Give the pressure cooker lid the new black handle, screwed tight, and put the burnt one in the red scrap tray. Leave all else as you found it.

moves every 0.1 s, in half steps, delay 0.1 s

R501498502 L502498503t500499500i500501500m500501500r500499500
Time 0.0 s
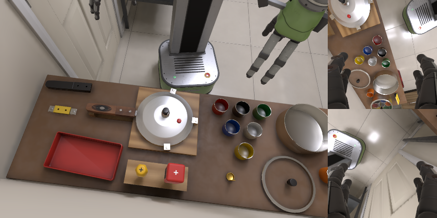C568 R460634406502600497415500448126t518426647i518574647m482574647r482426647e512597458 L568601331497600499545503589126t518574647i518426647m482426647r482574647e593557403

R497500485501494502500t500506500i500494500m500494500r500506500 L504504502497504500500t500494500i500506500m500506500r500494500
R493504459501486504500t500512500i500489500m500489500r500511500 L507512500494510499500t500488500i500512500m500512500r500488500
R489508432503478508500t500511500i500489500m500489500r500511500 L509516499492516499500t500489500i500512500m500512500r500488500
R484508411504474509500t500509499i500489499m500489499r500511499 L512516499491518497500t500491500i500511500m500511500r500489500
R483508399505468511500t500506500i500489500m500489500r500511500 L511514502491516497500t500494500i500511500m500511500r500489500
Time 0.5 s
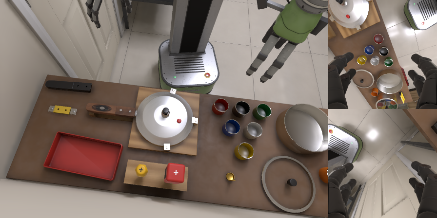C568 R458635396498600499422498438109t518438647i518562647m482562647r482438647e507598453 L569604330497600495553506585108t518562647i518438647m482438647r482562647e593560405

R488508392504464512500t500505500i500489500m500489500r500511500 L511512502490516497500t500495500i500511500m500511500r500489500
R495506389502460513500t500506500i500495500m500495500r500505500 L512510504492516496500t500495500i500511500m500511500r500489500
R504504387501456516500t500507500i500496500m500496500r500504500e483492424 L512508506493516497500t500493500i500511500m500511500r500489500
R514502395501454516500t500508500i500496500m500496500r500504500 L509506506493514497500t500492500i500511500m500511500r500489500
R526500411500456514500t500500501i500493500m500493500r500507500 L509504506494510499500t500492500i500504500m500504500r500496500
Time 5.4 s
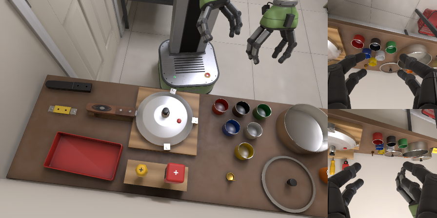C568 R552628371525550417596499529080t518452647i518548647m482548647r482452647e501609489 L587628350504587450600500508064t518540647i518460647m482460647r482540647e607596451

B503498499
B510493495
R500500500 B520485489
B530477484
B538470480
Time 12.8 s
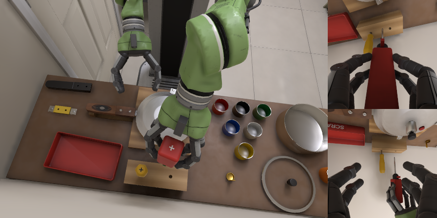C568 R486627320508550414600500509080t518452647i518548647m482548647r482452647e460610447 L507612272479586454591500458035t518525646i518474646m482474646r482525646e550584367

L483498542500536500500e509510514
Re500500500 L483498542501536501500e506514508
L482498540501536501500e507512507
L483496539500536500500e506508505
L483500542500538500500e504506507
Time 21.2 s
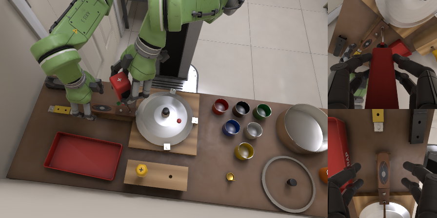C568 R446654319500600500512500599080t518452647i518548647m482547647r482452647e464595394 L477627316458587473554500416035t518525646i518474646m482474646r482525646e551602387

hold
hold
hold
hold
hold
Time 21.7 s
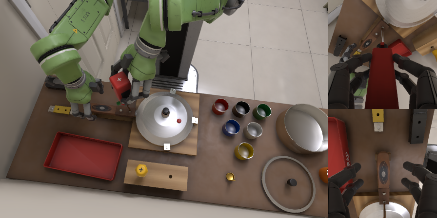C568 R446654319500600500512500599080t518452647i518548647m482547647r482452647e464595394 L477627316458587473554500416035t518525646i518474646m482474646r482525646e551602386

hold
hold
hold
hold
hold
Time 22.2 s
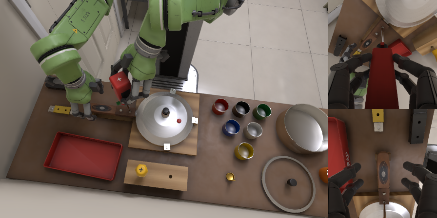C568 R446654319500600500512500599080t518452647i518548647m482547647r482452647e464595394 L477627316458587473554500416035t518525646i518474646m482474646r482525646e551602386

hold
hold
hold
hold
hold
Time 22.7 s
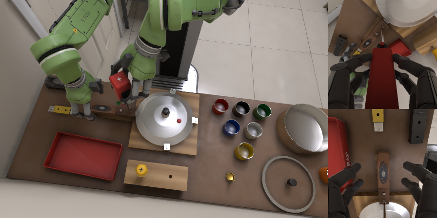C568 R446654319500600500512500599080t518452647i518548647m482547647r482452647e464595394 L477627316458587473554500416035t518525646i518474646m482474646r482525646e551602386

hold
hold
hold
hold
hold
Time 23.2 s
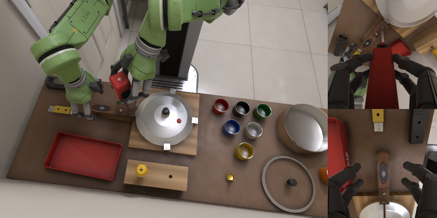C568 R446654319500600500512500599080t518452647i518548647m482547647r482452647e464595394 L477627316458587473554500416035t518525646i518474646m482474646r482525646e551602386

hold
hold
hold
hold
L503508503
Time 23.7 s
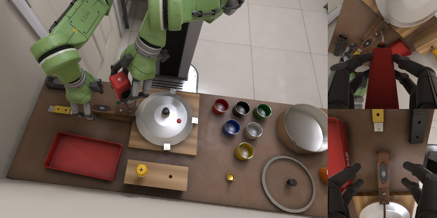C568 R446654319500600500512500599080t518452647i518548647m482547647r482452647e464595394 L477627316458587473554500416035t518525646i518474646m482474646r482525646e551602386

L503496503
L501484501
L499474501
L487474505
L473484508
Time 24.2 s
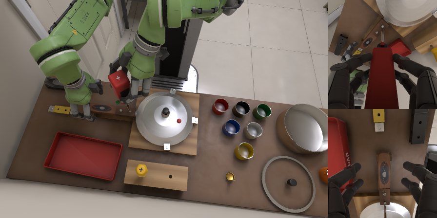C568 R446654319500600500512500599080t518452647i518548647m482547647r482452647e464595394 L476623316459587473554500416035t518525646i518474646m482474646r482525646e549600385

L465496508
L463502507
L477500504
L494498503
L503496503
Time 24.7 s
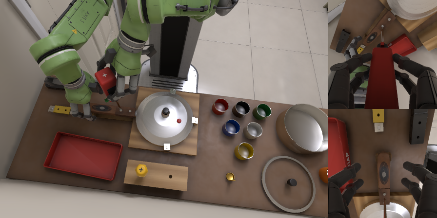C568 R446655319500600500512500599080t518452647i518548647m482547647r482452647e464595394 L469624317459587473554500416035t518525646i518474646m482474646r482525646e545600384

hold
hold
hold
L501506501
L501516501
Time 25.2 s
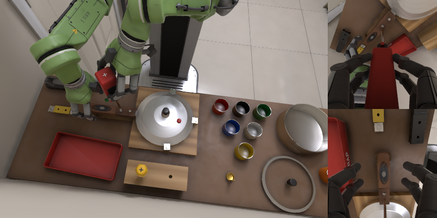C568 R446654319500600500512500599080t518452647i518548647m482547647r482452647e464595394 L469624317459587473554500416035t518525646i518474646m482474646r482525646e545600384

L503518503
L503516503
L503514503
L503514503
L503514503
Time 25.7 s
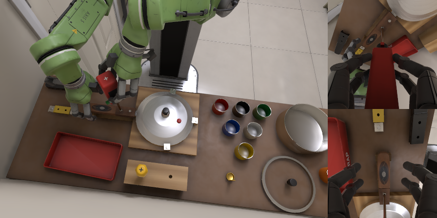C568 R446654319500600500512500599080t518452647i518548647m482547647r482452647e464594394 L469628317459587473554500416035t518525646i518474646m482474646r482525646e546602384

hold
hold
hold
hold
hold
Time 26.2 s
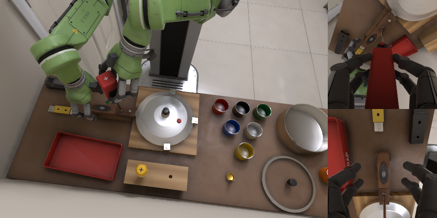C568 R446655319500600500512500599080t518452647i518548647m482547647r482452647e464595394 L469627317458587473554500416035t518525646i518474646m482474646r482525646e546602384

hold
hold
hold
hold
L503516503
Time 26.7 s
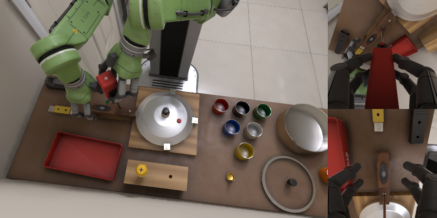C568 R446654319500600500512500599080t518452647i518548647m482547647r482452647e464595394 L469627317458587473554500416035t518525646i518474646m482474646r482525646e546602384

hold
hold
hold
hold
hold
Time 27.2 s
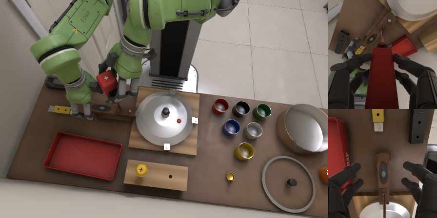C568 R446654319500600500512500599080t518452647i518548647m482547647r482452647e464595394 L469627317458587473554500416035t518525646i518474646m482474646r482525646e546602384

hold
hold
hold
hold
hold
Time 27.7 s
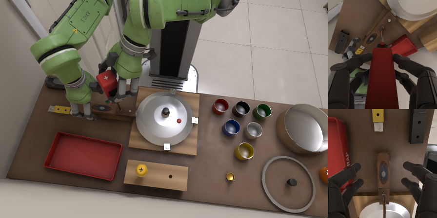C568 R446654319500600500512500599080t518452647i518548647m482547647r482452647e464595394 L469627317458587473554500416035t518525646i518474646m482474646r482525646e546602384

hold
hold
hold
hold
hold
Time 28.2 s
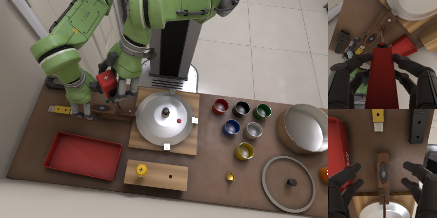C568 R446654319500600500512500599080t518452647i518548647m482547647r482452647e464595394 L469627317458587473554500416035t518525646i518474646m482474646r482525646e546602384

hold
hold
hold
hold
L501506501
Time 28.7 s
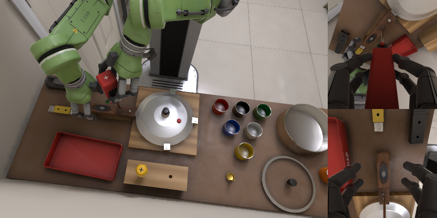C568 R446654319500600500512500599080t518452647i518548647m482547647r482452647e464595394 L469627317458587473554500416035t518525646i518474646m482474646r482525646e546602384

L501492501
L503478500
R503498503497500500500 L506466500
R514490505492510503500 L514468497499506501500
R527482506485522508500 L522478491499510501500
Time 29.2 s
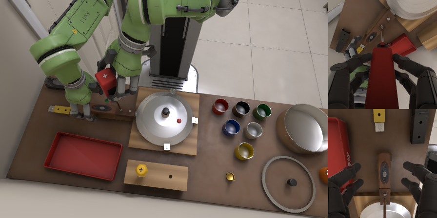C568 R447654319499600497515503599080t518452647i518548647m482547647r482452647e464595396 L470622316459587474553500415035t518525646i518474646m482474646r482525646e546600383

R536478506479528508500 L528486485500512500500
R536480506478530506500 L529490483500512500500
R534480505477530504500 L528490482500514500500
R533480503476528502500 L526490481500514500500
R531482505476528499500 L526490481500512500500
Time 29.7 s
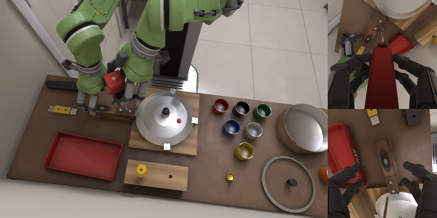C568 R455648319491597479540523589080t518452647i518548647m482547647r482452647e468599408 L477620311456587479542500409035t518525646i518474646m482474646r482525646e547598380

R531482505476528497500 L528490482500512500500
R531480505474528495500 L529490483497512500500
R531482505474526492500 L528490485499512499500
R533482506474524490500 L528490485500512500500
R531482505474524487500 L528488482500512500500
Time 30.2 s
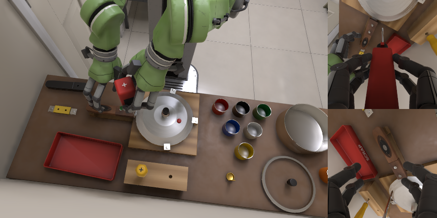C568 R462644319488591461560538571080t518452647i518548647m482547647r482452647e469603418 L483618307454587484533500406035t518525646i518474646m482474646r482525646e549596377

R528482505473524485500 L528490482500514500500
R527482503474522484500 L526490484500514500500
R528482505475520482500 L526490484499512501500
R528482505475520480500 L525490485500510500500e507482487
R527484506474520478500 L517492491499508499500
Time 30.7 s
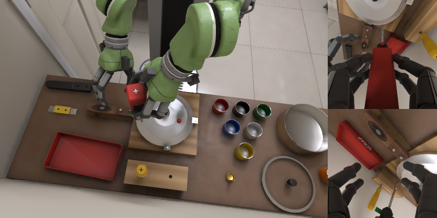C568 R470639319491582443578542547080t518452647i518548647m482547647r482452647e468606429 L490616302452587489521500402035t518525646i518474646m482474646r482525646e551593372

R527484503475518477500
R526484505477516475500 L501498501500500500500
R526484505478516474500
R526484505479514472500
R527484503478512471500
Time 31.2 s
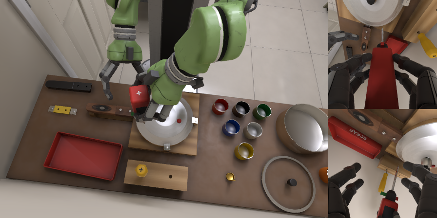C568 R477634320497569428592530525080t518452647i518548647m482547647r482452647e465608438 L491616301452587491519500402035t518525646i518474646m482474646r482525646e551591371

R527486503478512471500
R526486502479510470500
R527484495482508469500
R528486482483506471500
R527490462487502479500
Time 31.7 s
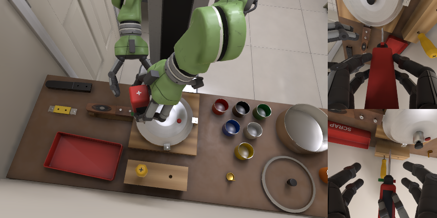C568 R484630318506554416599507512080t518452647i518548647m482547647r482452647e462610444 L491616301452587491519500402035t518525646i518474646m482474646r482525646e551591371

R527494448494498489500
R522496444498496496500
R517498450500494500500
R510498471
hold
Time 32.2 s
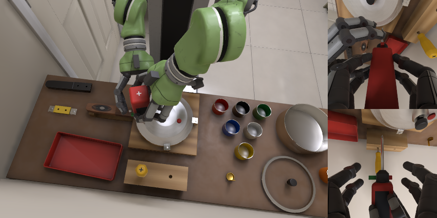C568 R490629304512550414599500514080t518452647i518548647m482547647r482452647e466615432 L491616301452587491519500402035t518525646i518474646m482474646r482525646e551591371

R502498504
hold
hold
L501498501
L500492503
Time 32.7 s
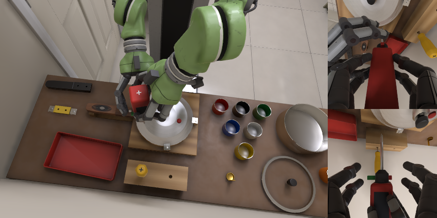C568 R490629305512550414599500514080t518452647i518548647m482547647r482452647e466615432 L491616301452587491519500402035t518525646i518474646m482474646r482525646e551591371

L496484504
L489480503
L480486501
L476492499
L474496498
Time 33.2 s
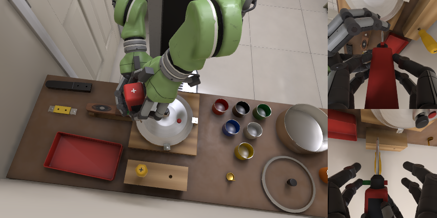C568 R490629305512550414599500514080t518452647i518548647m482547647r482449647e466615432 L487613301452587491519500402035t519525646i518474646m482474646r482525646e549590370

Rr500504500 L480496498
hold
Rr500505500
Rr500507500
Rr500508500
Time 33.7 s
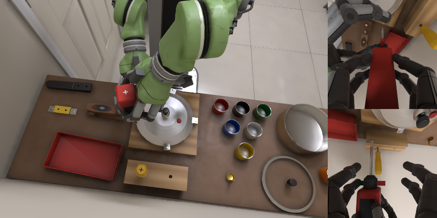C568 R490629304512550414599500514080t518452647i518548647m482547647r482448646e466615432 L485613300452588491519500402035t519525646i518474646m482474646r482525646e548589368

L511498505
Rr500509500 L531498507
R498498520500502500500 L536496509
R488498554500506500500r500501501 L523498508
R478502573500506506500r500497501 L518494501
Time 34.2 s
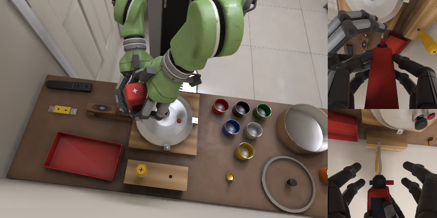C568 R489629307511551414599500513080t518452647i518548647m482547647r482456646e465614433 L490613301452587491519500402035t519525646i518474646m482474646r482525646e550590370

R473506573506502517500r500496500e481492559 L531490493
R475510553514498524500 L542490487500498500500
R481512526517496529500 L548492484500496500500
R486512506518492533500 L550488481
R489514500521490533500 L552490483500498500500
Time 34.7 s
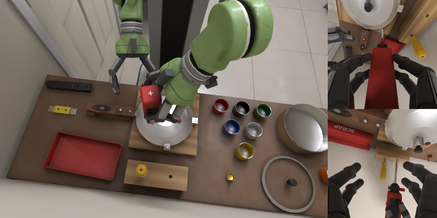C568 R482632321501561421597520516080t518452647i518548647m482547647r482452646e462611443 L500611298452587490521500402035t519525646i518474646m482474646r482525646e554590369

R487512499521490530500e504498479 L548490487500498500500e517488499
R486512500521490530500e510512460 L543490489499498501500e510488501
R486514500522490529500 L531490493499498501500
R486514500524488528500 L516494498
R486512498525486526500t500506500i500494500m500495499r500506500 L504494501
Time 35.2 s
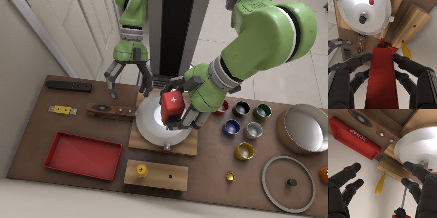C568 R479636320491573432587539530080t518452647i518548647m482547647r482452646e464613435 L509610294451587489522500403035t519525646i518474646m482474646r482525646e558588369

R484516499525486526500t500511500i500489500m500490499r500511500
R483516498525484523500t500512500i500488500m500489500r500512500
R483516498528484520500t500511500i500488500m500488500r500512500
R484514499529482519500t500503500i500495500m500494500r500506500
R484516499527480517500t500512498i500482497m500482497r500518497
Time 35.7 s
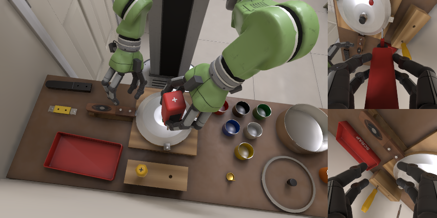C568 R474641320482585451570546555052t518466647i518534647m482534647r482466647e468610423 L510610294452587488522500403035t519525646i518474646m482474646r482525646e558588369

R482518499527480515500t500503500i500497500m500497500r500503500
R480518498529480513500t500509498i500488498m500489498r500511498
R480518498529478510500t500497501i500505501m500505501r500495501
R480518498529476508500
R479520499528476505500t500496501
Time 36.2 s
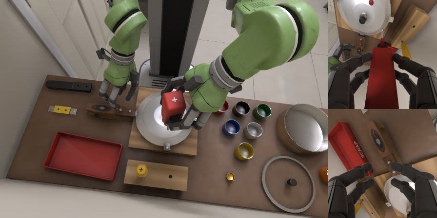C568 R469646319480593469554537576038t518472646i518526646m482526646r482474646e469607414 L510610294452587488522500403035t519525646i518474646m482474646r482525646e558588369

R479520499527474501500
R477522498527474498500
R476522497524472495500
R474522498522472491500i500501500
R473524499519470488500
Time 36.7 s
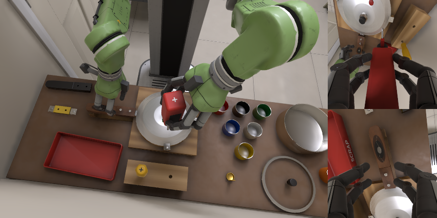C568 R463653319487599489533515593045t518469647i518530646m482530646r482470646e470603403 L510610294452587488522500403035t519525646i518474646m482474646r482525646e558588369

R474522498516470485500
R476522499514474485500
R483514501508482488500
R493506502503490494500
hold
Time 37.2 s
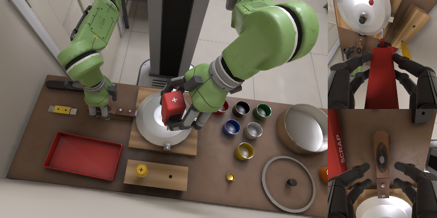C568 R457658318501600500512500599046t518469647i518531646m482530646r482470646e467601395 L509610294452587489522500403035t519525646i518474646m482474646r482525646e558588369

hold
hold
hold
R499516501
R496532502
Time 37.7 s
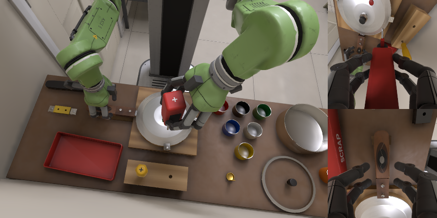C568 R457660318501600500512500599046t518469647i518531646m482530646r482470646e466602395 L510610294452587489522500403035t519525646i518474646m482474646r482525646e558588369

R496538502
R500534503
R503522503
hold
hold
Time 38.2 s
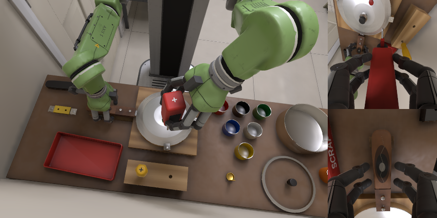C568 R457667318501600500512500599046t518469647i518531646m482530646r482470646e466604395 L509610294452587489522500403035t519525646i518474646m482474646r482525646e558588369

Rt500503500i500498500m500498500r500502500
Rt500505500i500495500m500496500r500504500
Rt500505500
Rt500505500i500495500m500496500r500504500
Rt500505500i500495500m500496500r500504500
R500498503t500505500m500496500r500504500
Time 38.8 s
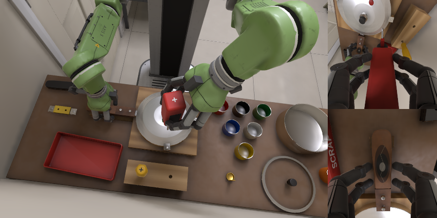C568 R457667318501600500512500599036t518474647i518526646m482527646r482473646e466604395 L509610294452587489522500403035t519525646i518474646m482474646r482525646e558588369

Rt500505500i500496500m500496500r500504500
Rt500500499i500501500m500496500r500504500
Rt500499500m500501500r500504500
Rt500510496i500486495m500487496r500512496
Rt500521492i500472489m500474489r500526489
Rt500528488i500462482m500463482r500535482
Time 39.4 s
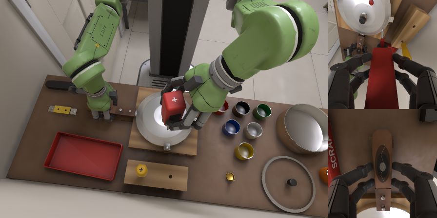C568 R457667318501600500512500599028t518479646i518523646m482523646r482478646e466604396 L509610294452587489522500403035t519525646i518474646m482474646r482525646e558588369

Rt500526488
hold
Ri500464483
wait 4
R499496501
hold
hold
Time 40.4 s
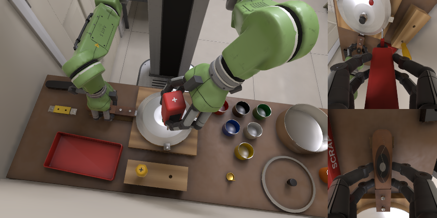C568 R457667318501600500512500599026t518480646i518522646m482522646r482479646e466604395 L509610294452587489522500403035t519525646i518474646m482474646r482525646e558588369

hold
R501494501
R501488501
R500484503
R500482503
R502478504501500501500
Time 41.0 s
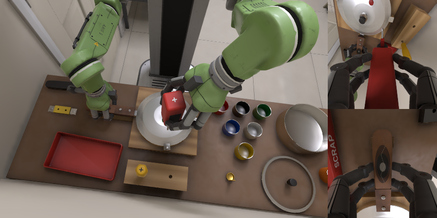C568 R457665318500600499512500599026t518480646i518522646m482522646r482479646e466604395 L509610294452587489522500403035t519525646i518474646m482474646r482525646e558588369

R503478503
R501484501
hold
hold
hold
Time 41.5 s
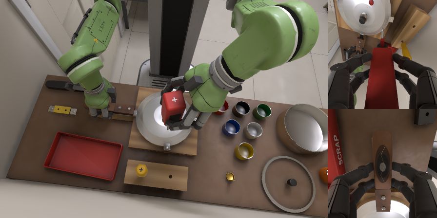C568 R457661318500600500512500599026t518480646i518522646m482522646r482479646e466602395 L509610294452587489522500403035t519525646i518474646m482474646r482525646e558588369

R488492478
R477486451500502500500
R469490427500504500500
R465500418500504500500
R462504415497504500500
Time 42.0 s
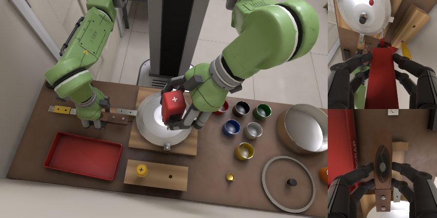C568 R452660307500600501513499599026t518480646i518522646m482522646r482479646e464600385 L510610294452587488522499403035t519525646i518474646m482474646r482525646e558588369

R462504415497506500500
R462502415497506500500e474462410 Li501537483m501537483r501464483e500496497
R462500418
R469502430497504500500
R477502448
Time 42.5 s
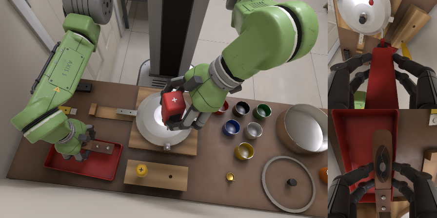C568 R441662282501600501518499598026t518480646i518522646m482522646r482479646e456589357 L509610294452587488522499403035t519525646i518474646m482474646r482525646e558588370

R488500472
hold
hold
R502496504
R500500503499500501500
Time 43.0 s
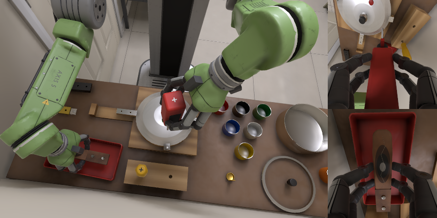C568 R439662278501600500518500598026t518480646i518522646m482522646r482479645e455587353 L509610295452587488522499403035t519525646i518474646m482474646r482525646e558588370

R497516506499502501500
R495532509
R497540509
R499538504
R500530503 Li501537483m501537483r501464483
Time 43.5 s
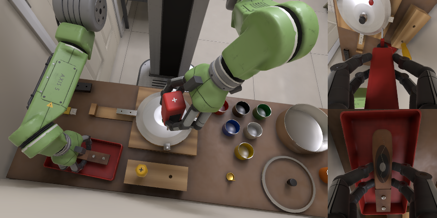C568 R438669279500600500519500598026t518480646i518522646m482522646r482479646e455590354 L509610294452587489522500403035t519525646i518474646m482474646r482525646e558588370

R502520504t500520492i500472488m500473489r500526489 Li501537483m501537483r501464483
Rt500507498i500490497m500490497r500509497 Li501537483m501537483r501464483
R502500504t500499500i500501500m500501500r500499500 Li501537483m501537483r501464483
Rt500499500i500501500m500501500r500499500 Li501537483m501537483r501464483
Rt500498500i500501500m500501500r500499500 Li501537483m501537483r501464483
Rt500498500i500502500m500501500r500498500 Li501537483m501537483r501464483
